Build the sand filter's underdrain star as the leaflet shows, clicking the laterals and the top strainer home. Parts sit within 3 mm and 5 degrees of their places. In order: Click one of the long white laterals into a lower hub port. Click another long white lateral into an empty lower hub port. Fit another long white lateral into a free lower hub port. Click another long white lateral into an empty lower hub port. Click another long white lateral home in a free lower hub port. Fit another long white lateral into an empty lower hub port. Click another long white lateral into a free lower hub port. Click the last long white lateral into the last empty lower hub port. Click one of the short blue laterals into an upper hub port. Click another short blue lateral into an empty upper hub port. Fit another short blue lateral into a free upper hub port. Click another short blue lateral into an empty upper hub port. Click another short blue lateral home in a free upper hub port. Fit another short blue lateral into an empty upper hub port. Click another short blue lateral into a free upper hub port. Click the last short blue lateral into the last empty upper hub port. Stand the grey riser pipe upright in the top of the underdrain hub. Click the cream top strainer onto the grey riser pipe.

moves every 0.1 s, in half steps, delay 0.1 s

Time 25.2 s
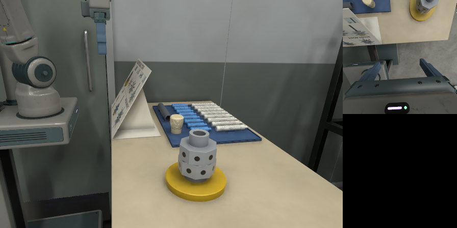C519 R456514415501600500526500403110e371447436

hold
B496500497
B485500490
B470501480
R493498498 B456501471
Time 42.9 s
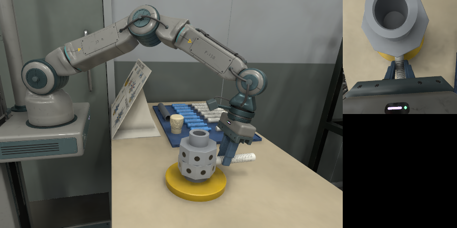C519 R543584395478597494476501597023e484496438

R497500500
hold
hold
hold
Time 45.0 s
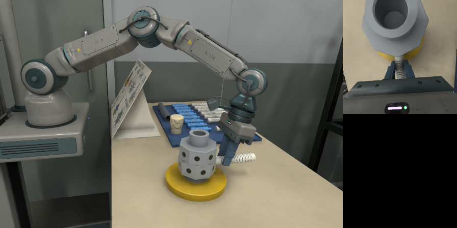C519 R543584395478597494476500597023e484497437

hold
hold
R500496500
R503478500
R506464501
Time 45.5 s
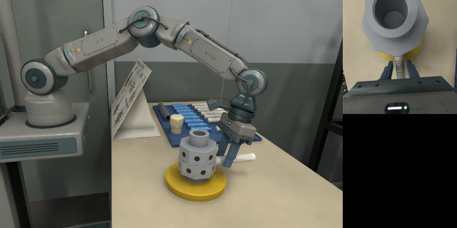C519 R543584395478597494476500597038e484497437

R506466501501494502500
R501478502501484502500
R504484505500470500500
R505484511500458500500
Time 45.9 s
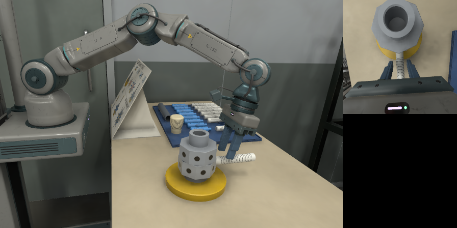C519 R544577395478597494471500596038e483494437

R511484519500452500500
R516486528500450500500
R517488537500448500500
R519490543500448500500
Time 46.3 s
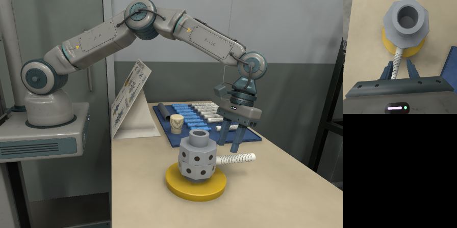C519 R546574399481597486441500581038e481491441

R523494548500448500500
R526494553500448500500
R527494557501448502500
R526498560501448502500
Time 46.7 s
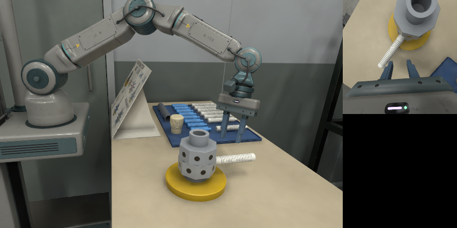C519 R551572409488597480415500552038e479487447

R529500563500448500500
R529498563500448500500
R531498566502448499500
R531498566502448499500
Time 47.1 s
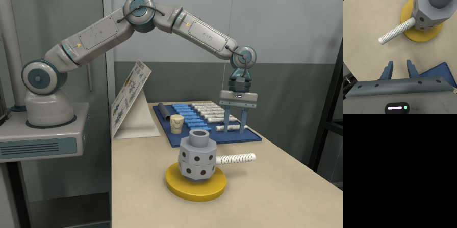C519 R556572423495597476401499516038e478486452

R531500569500448500500
R529502570500448500500
R530504568502448499500
R530502568503448500500
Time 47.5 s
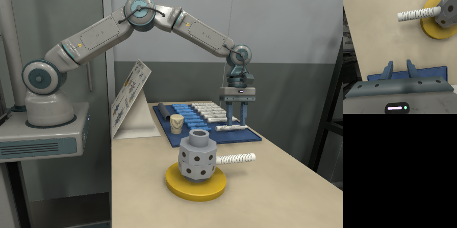C519 R562572436504597476402499482038e478486457

R530502568500448500500
R531504569500448500500
R528504569502448499500
R528504566502448499500
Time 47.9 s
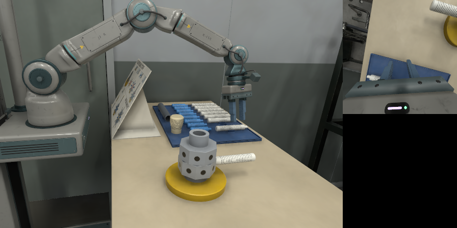C519 R569572452513597480419499442038e478487460

R526506563500448500500
R526506563500448500500
R524506559502450499500
R523508555502448499500
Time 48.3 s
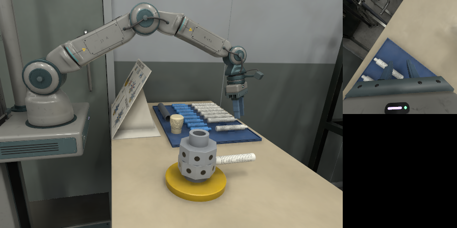C519 R574573466519597487447499415038e480491461

R521508549502448499500
R517510544501448502500
R512514536501450502500
R510514527502452499500
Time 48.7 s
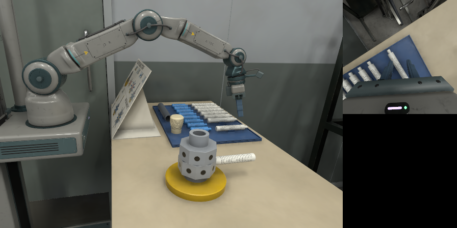C519 R578575477523597496483500401038e483495461

R507514520502456499500
R504512512502464499500
R502514506502474499500
R500516503500484500500
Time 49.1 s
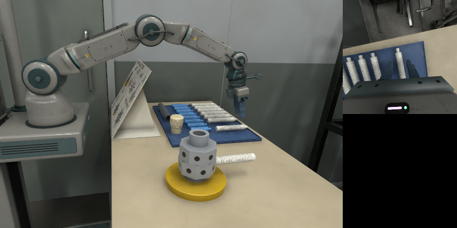C519 R580578482523597504515500401038e484498458

R497520500
R498520501
R500514500
hold
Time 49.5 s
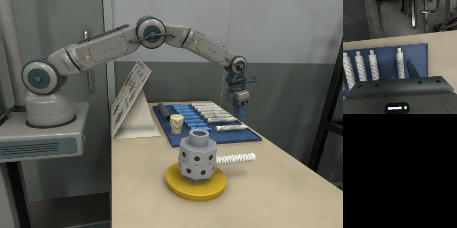C519 R580582482523597505522500402038e485500457

hold
hold
hold
R497518500
R494534499502500499500
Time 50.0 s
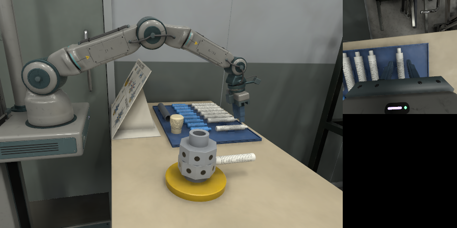C519 R580583482523597505522500402038e485500457

R496542498
R499538498
R497530500
R498520501499500498463
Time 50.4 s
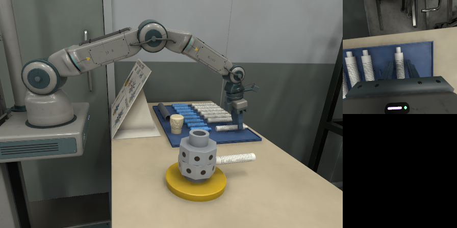C519 R579592482523597506522501402038e486502457

R500510500
hold
hold
R500498500
R500484500
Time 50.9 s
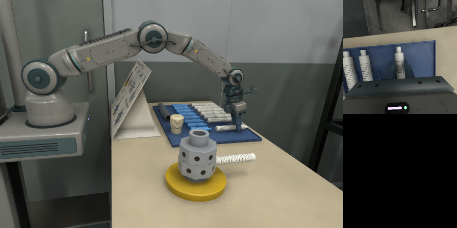C519 R579593482524597505522500402023e487503457

R500468497500498500500
R497460490500488500500
R493462478501476502500
R486460451501464502500
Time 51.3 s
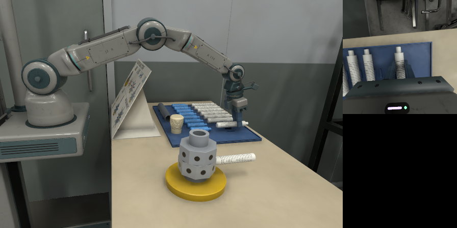C519 R579588481524597506525500403023e486500456

R479454424500454500500
R472454404502448499500
R469456394503448500500
R467460388501448502500
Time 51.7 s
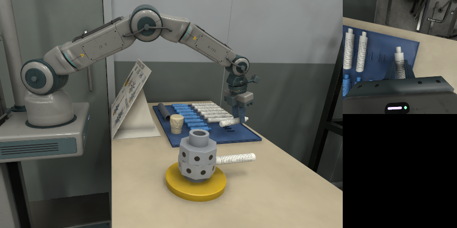C519 R575579467521597513554500416023e482492441

R465462384500446500500
R462468384500444500500
R461472382500446500500e472502411
R460476381500446500500e471508417
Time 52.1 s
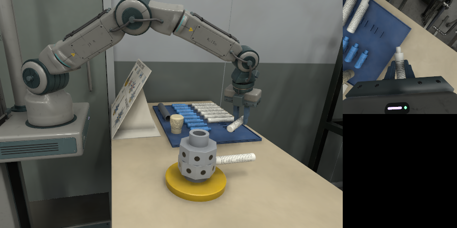C519 R568571442514597520583500444023e476488422

R457478380500446500500
R457480383502446499500
R457486383502446499500
R459496386500446500500
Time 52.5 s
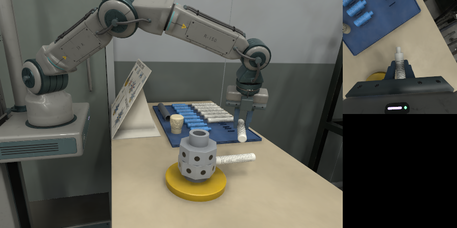C519 R560566416505597524598499480023e471490405

R464506393500446500500
R472522401500446500500
R482538407500446500500
R489550421500446500500
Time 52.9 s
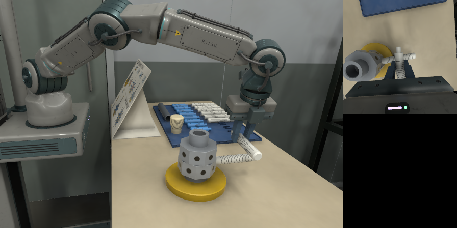C519 R552567392496597524598499520023e469498395

R494556438500446500500
R494552455497446500500
R494544468499446498500
R491532481499448498500
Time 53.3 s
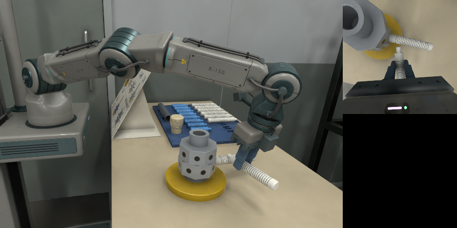C519 R551578378486597521583500556023e475514394

R490522493500454500500
R490512500500462500500
R491506501500470500500
R490502503499482498500
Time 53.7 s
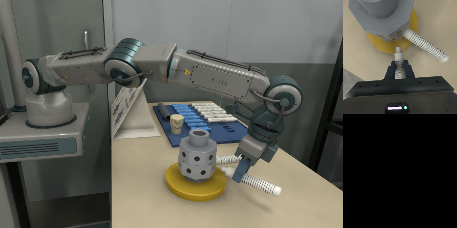C519 R549584376480597515559500581023e477519395

R489502505
R491500504500498500500
hold
hold
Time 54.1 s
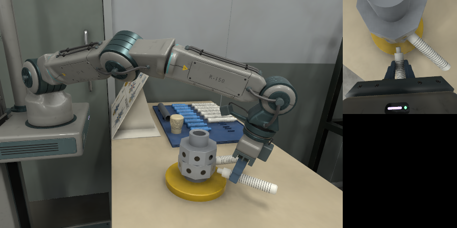C519 R547584376479597512552500586023e475515394

hold
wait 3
R498500501
R494498502499500498500
R490496503
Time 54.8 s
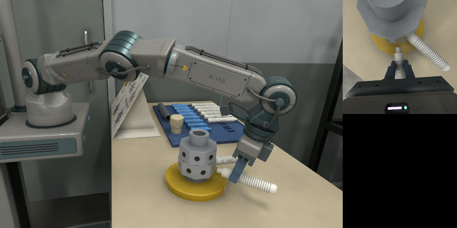C519 R547584376479597512552500586023e475514393

R487496502
R489498505
R490500507
R490498507
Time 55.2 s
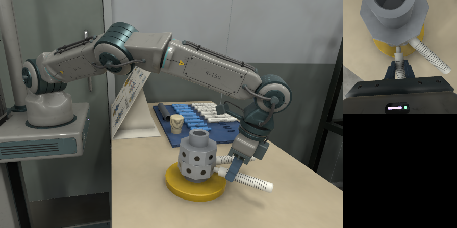C519 R544584377480597512552500586023e472510392

R489498505
R490502507
R490500507
R490500507
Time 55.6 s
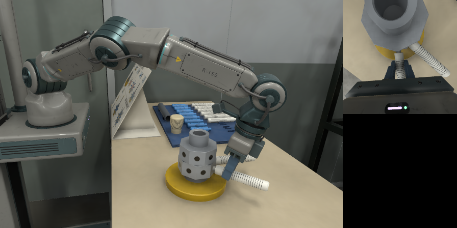C519 R542584378480597512552500586023e471507391

R490500507
R490500507502502499500
R486502508
R483502510
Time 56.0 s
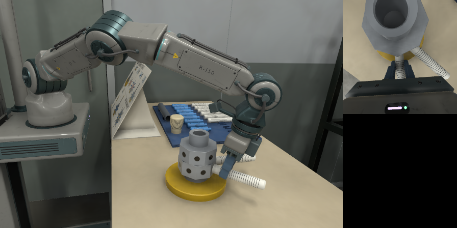C519 R541584379481597512552500585023e468504390

R498498501500500500500
R498500501501500502500
hold
hold
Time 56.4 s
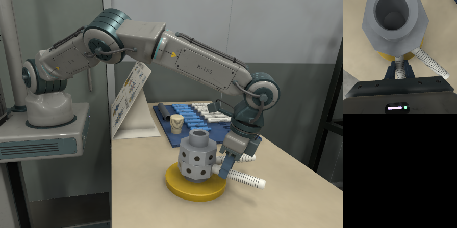C519 R541584379482598512552499585023e468504390

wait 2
R498502501500500503500
R502502499501500504500
R503502498
R505502496
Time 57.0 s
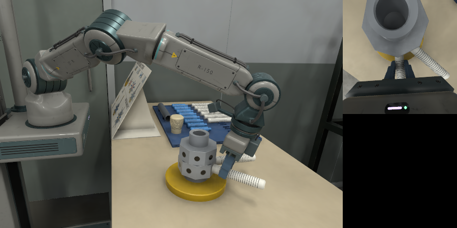C519 R541584379482598512552499585023e469504390

hold
hold
R502502499
hold
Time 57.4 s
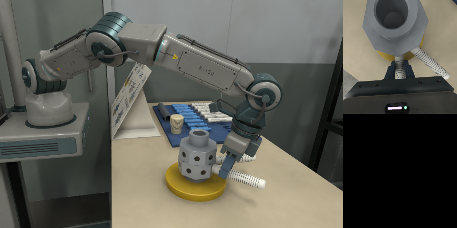C519 R541584379480597513552500585023e469505390

hold
hold
R500500500
hold
hold
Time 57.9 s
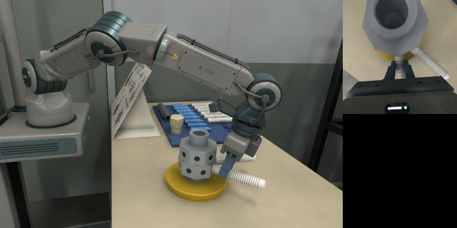C519 R541584379480597513552500585023e469505390

hold
R500500500500500500515
hold
hold
R502484499
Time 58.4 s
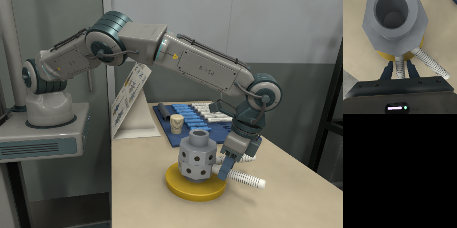C519 R541584379480597513552500585038e469505390

R505460496500502500500
R508428501500512500500
R509404509498528501500
R514402519498540501500
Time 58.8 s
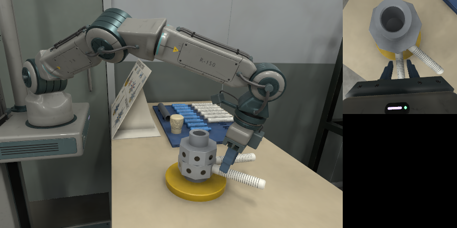C519 R542575379481597513555500583038e469502391

R522414531500544500500
R531438549500546500500
R538460566501548502500
R540476585501548502500
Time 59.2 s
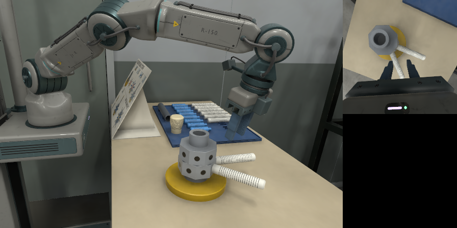C519 R546557386486597518579500562038e469496396

R538488596500550500500
R535496606498550501500
R531502611498550501500
R529508615500550500500
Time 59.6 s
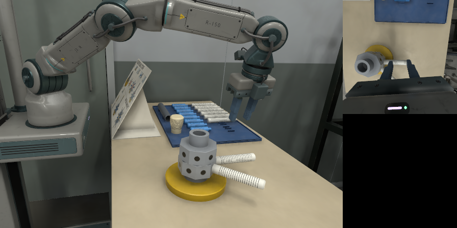C519 R554554406493597522596500530038e471491404

R525510616500552500500
R523512617500552500500
R527516619500552500500
R526520617500550500500
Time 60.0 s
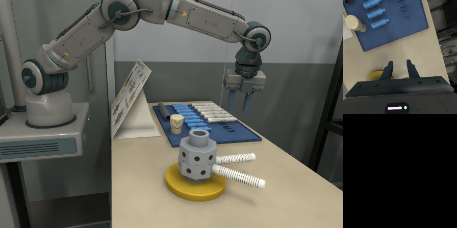C519 R559556431502597523600500492038e471484415

R526522617500550500500e514494559
R527524614500550500500e516498563
R527526614500552500500e519504570
R525528613500552500500
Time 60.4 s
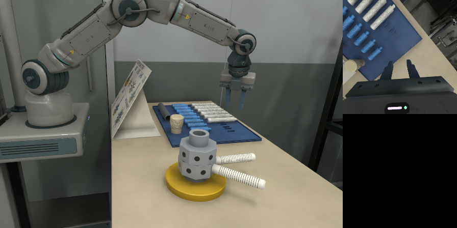C519 R564561456510597521590500456038e474482428

R526530610499550498500
R526530607499550498500
R524534607500552500500
R522536601500550500500
